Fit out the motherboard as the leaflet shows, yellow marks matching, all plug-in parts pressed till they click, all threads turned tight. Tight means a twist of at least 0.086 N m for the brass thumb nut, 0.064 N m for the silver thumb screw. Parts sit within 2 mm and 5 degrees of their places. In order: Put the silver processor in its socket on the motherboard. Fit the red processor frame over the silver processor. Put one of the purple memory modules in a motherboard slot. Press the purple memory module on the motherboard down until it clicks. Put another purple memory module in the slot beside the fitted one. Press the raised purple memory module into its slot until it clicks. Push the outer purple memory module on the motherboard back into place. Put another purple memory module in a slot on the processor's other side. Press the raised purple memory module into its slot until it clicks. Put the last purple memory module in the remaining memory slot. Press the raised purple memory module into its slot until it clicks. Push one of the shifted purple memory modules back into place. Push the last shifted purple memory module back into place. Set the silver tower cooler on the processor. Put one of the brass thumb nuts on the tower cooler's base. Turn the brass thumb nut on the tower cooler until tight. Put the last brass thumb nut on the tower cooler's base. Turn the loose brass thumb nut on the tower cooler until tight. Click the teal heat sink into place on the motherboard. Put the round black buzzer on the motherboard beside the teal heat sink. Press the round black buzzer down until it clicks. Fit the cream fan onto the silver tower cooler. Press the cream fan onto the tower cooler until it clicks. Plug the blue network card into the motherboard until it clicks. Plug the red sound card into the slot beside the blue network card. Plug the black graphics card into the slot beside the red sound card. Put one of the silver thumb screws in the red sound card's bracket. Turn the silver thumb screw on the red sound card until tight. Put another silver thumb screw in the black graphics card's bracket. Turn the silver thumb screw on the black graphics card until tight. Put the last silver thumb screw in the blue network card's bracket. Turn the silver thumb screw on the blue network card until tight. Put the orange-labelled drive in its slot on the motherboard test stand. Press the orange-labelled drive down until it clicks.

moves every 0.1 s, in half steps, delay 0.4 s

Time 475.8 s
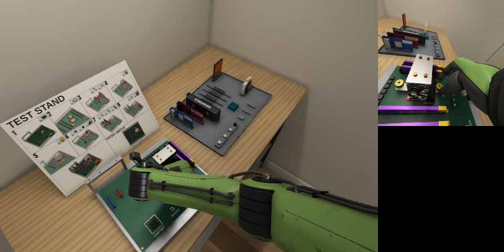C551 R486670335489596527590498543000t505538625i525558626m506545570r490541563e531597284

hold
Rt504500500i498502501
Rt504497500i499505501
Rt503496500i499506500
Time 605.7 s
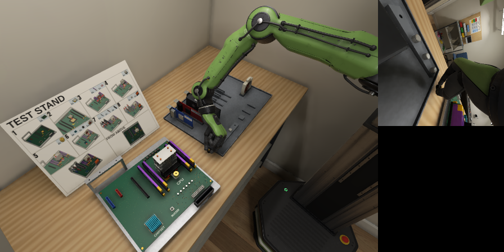C551 R516679366467582452579496439002t514535624i516559624m507545564r490542556e554583415

R502448500e500454500
R504452500e500456500
R504452500e500456500
R504456500e500456500
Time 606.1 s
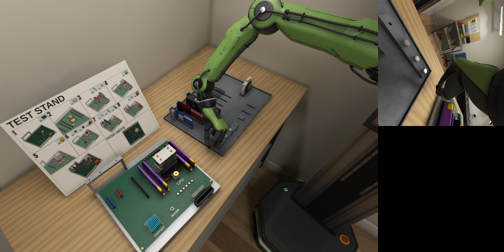C551 R516669366468582452580496440002t514535624i516559624m507545564r490542556e554575415

R504466500e502460502
R504482500
hold
hold
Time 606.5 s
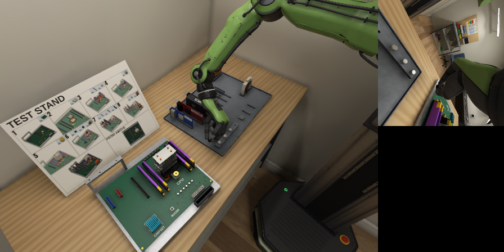C551 R516659366468581452580495440002t514535624i516559624m507545564r490542556e554565415

R498500500
hold
hold
R498506494502496510500
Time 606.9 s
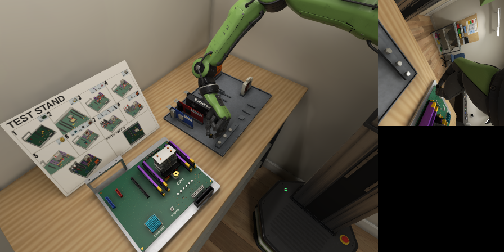C551 R517654366467582452579496439002t514535624i516559624m507545564r490542556e554559415

R493516488503490524500
R491520484504488534500
R491520484504486534500
R491518486506486534500
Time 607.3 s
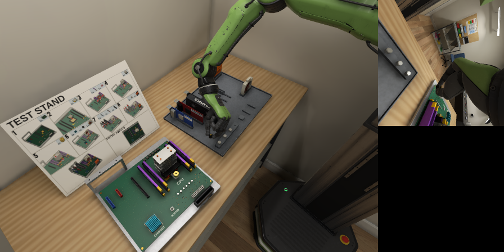C551 R516655366467581452580497440002t514535624i516559624m507545564r490542556e554559415

R491518488506486534500
R490516490508486532500
R492516490508488532500
R492514490508488532500
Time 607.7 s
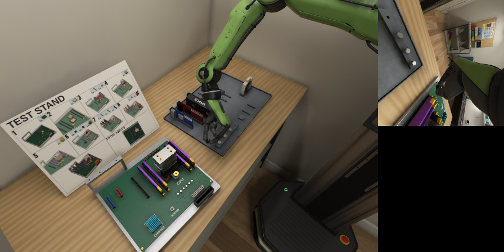C551 R514658362453573451583518448002t514535624i516559624m507545564r490542556e554559415

R492512494510486533500
R490510496512486533500
R490508496512488533500
R492506498515488531500
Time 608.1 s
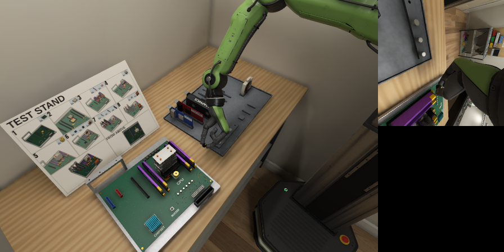C551 R512661360442565450581538456002t514535624i516559624m507545564r490542556e554559415

R492504500515488531500
R492502502517490531500
R492502504517490531500
R492500508519490529500
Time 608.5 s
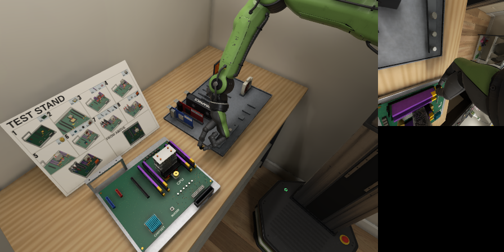C551 R509663359432552449571563469002t514535624i516559624m507545564r490542556e554560415

R492498510521490529500
R491496512523492529500t503510497m500500499r500501500
R493494514523494527500
R493492516523494527500
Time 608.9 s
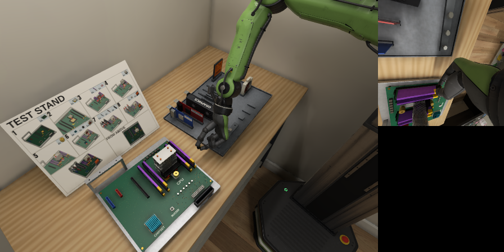C551 R507663360426542448557580484002t514535624i516559624m507545564r490542556e555561416

R493492518525494527500
R493490520527496525500
R493488522527496523500
R495486526527498523500
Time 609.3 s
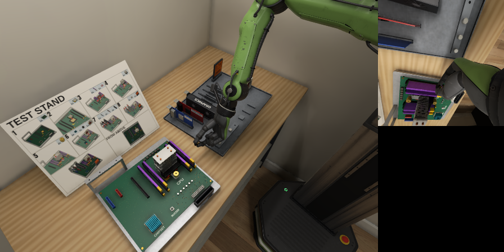C551 R505662362421535450540592501002t516535624i516559624m507545563r490543556e556562417

R495484530529500523500
R496484532529502521500t500510497
R496482534531502520500
R498482536531504518500
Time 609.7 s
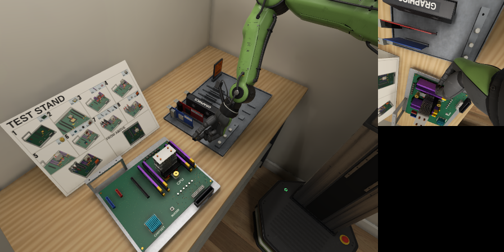C551 R503660367416529453522595520002t516535624i516559624m507545563r490543556e558563419

R498480538533506518500
R502480542533508516500
R504480546533510514500
R506480548533512512500e519520515
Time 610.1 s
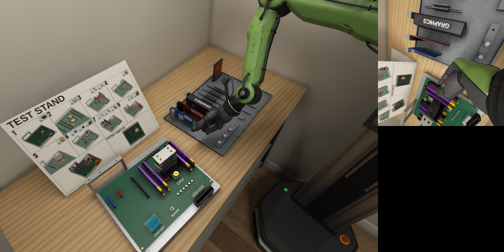C551 R502656374412526460508591541002t515535624i516559624m507545563r490543556e561566422

R506480548534512510500e529530521
R508482550532514508500e533536522
R511484553532516506500e529532517
R515486555532518504500
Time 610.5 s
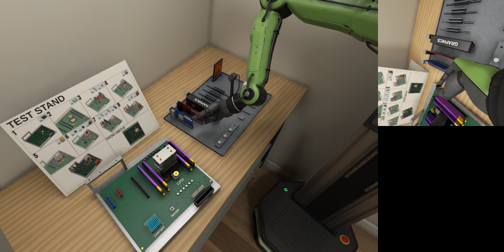C551 R502652384407524471501579562002t515535624i516559624m507545563r490543556e563568424

R517486555532520502500
R517490555530522499500
R521494557530522495500
R525500555528522493500
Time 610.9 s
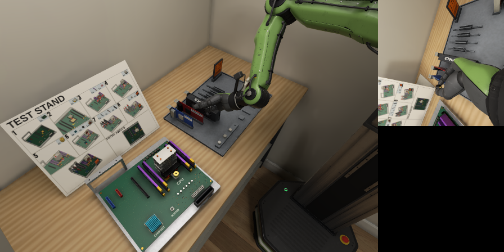C551 R504649396404525487506562579002t515535624i516559624m507545563r490543556e569575428

R527506555526524491500
R529514553525526487500
R532520552523526483500
R534530550519524481500
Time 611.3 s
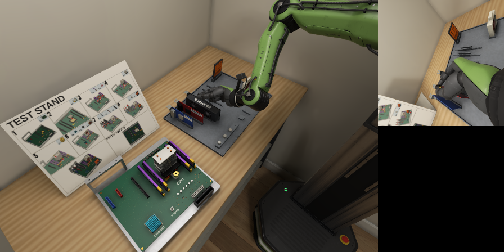C551 R509648408404528508519542589002t515535624i516559624m507545563r490543556e575582430

R534538548515524479500
R534548544511522475500
R534558540509520472500
R523544525505514480500
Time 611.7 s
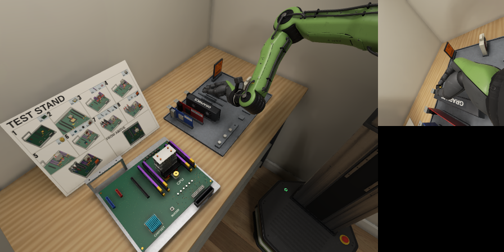C551 R515652421411535530539523589002t515535624i516559624m507545563r490543556e582591431

R510518508
hold
hold
R514536511499506486500
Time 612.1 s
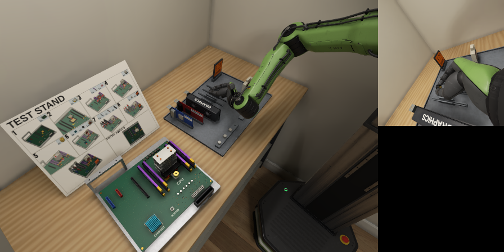C551 R523663430425547546556508583002t515535624i516559624m507545563r490543556e589602428

R525566519499510474500
R519550515499508480500
R508518504
hold
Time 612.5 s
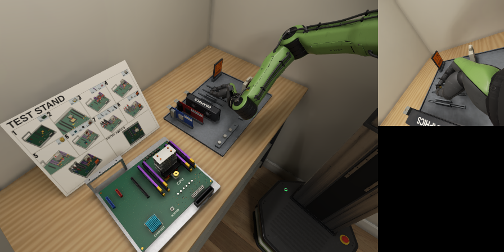C551 R524665431427549547557506582002t515535624i516559624m507545563r490543556e590604427

hold
R498504498498500500500
R496510498
R498510498496500500500
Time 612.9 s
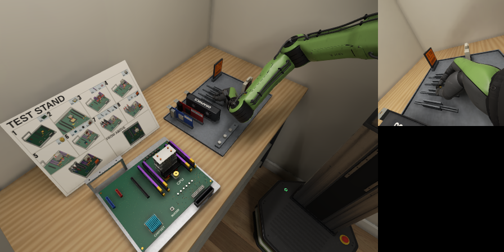C551 R527674434435558550561500579002t515535624i516559624m507545563r490543556e592611424

R500510498
R500508500
R500506500
R500502500500500498500
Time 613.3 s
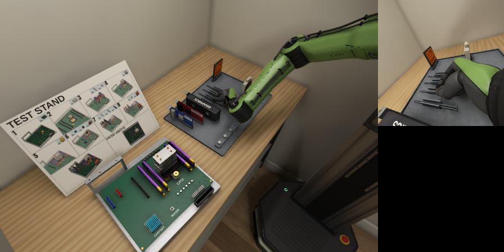C551 R527675433436558549561501579002t515535624i516559624m507545563r490543556e593611423

hold
R500500498500500500500
hold
hold
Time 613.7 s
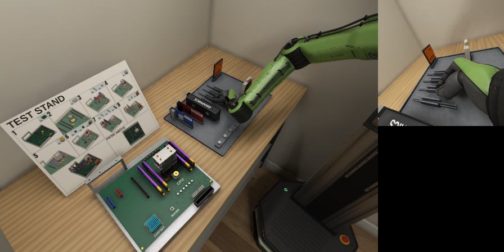C551 R527676433436559549561502579002t515535624i516559624m507545563r490543556e593612423

R500500500
Rt501507498i501492498
Rt500502499i500497499
Rt500499500i500501500
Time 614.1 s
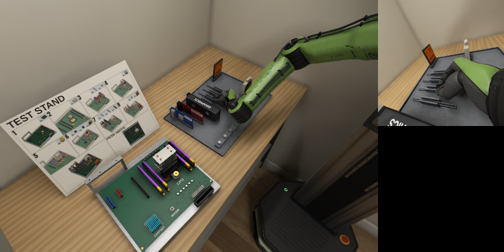C551 R527677433436559549561501579002t515535624i516559624m507545563r490543556e593612423

Rt500498500i500502500
Rt500497500i500503500
Rt500497500i500503500
Rt500496500i500502500m500500501r500499501
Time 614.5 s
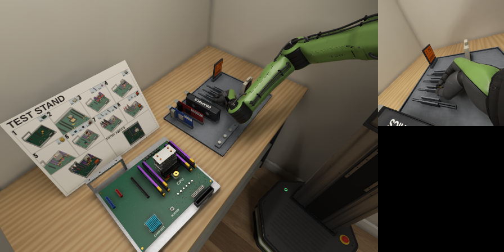C551 R527677433436559549561501579003t515534624i516559625m507545563r490543556e593612423

Rm500499505r500498505
Ri499502500m500499506r500497506
Rt500499500m500499504r500498506
Ri499502501m500498504r500499505
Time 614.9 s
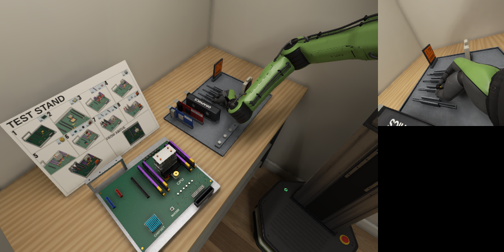C551 R527677433436559549561501579007t514532624i516562625m507545563r490543556e593612423

R500496500m500499504r500500504
R500492500502500500500
R500486498504500502500m499500502
R500482498504500502500m499501502
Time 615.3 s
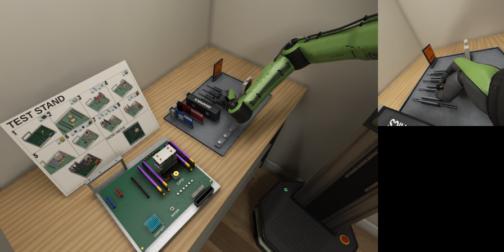C551 R527677433436559549561501579010t514529624i515565625m507543568r490540563e593612423

R500472500506500502500
R502466500508498502500
R500476498506498502500m500501501
R500490500
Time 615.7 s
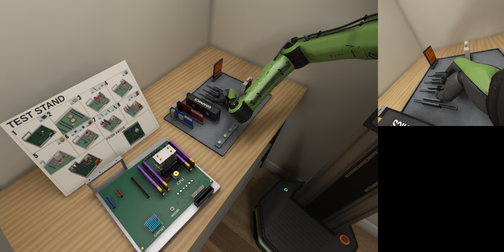C551 R527674433435558550561501579011t514529624i515566626m506542572r490540566e593612423

R500498500
hold
R498498502500500502500
R479486517499496514500
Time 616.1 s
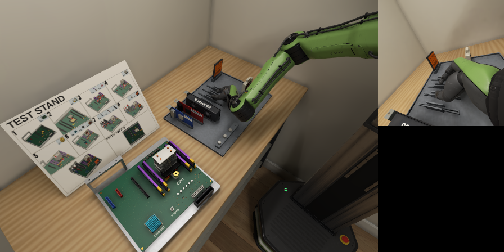C551 R527669433434555551560498580011t514529624i515566626m506543574r490540566e592609425

R460474534499490526500
R452468540496488534500
R452470538494488534500
R454474534490488534500
R456478532488488533500
